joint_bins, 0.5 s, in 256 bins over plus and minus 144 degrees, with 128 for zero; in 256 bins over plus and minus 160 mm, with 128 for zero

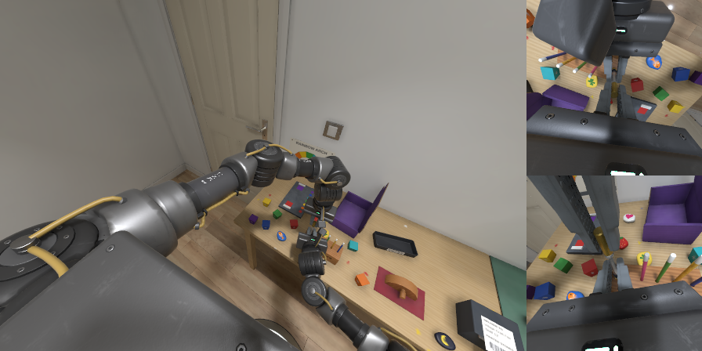R joints 23 3 -76 75 45 -43 28, 560 28 108, 85 15 -50, 18 -98 0, 11. L joints 77 -3 -101 56 -74 -5 -30, 563 28 170, 0 0 -100, 0 100 0, 12. Torso joints 908. Base. Camera 123 39 827, 63 33 -70, 47 -88 0

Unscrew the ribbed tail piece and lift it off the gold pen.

128 128 128 128 128 128 128 14 128 128 129 128 128 127 180 17 129 128 128 128
